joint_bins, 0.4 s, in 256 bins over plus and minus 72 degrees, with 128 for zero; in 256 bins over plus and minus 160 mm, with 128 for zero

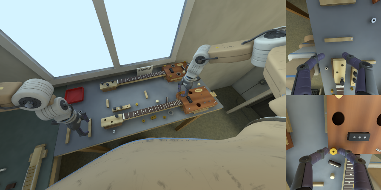R joints 89 45 -123 85 -57 2 -48, 393 -384 66, -1 0 -100, -100 1 1, 24, tips 0 -20 146, 0 21 146. L joints 89 37 -114 120 -68 -13 -9, 296 250 102, 0 0 -100, 100 0 0, 47, tips 0 32 146, 0 -32 146. Torso joints 649. Base. Head -14 57. Camera 84 -18 645, 52 -13 -84, -25 -97 0

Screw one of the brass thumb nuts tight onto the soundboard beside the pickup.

131 127 122 129 132 129 41 49 128 128 128 128 128 128 128 128 128 128 128 128 128 96 128 128 128 128 128 128 129 128 128 128 128 128
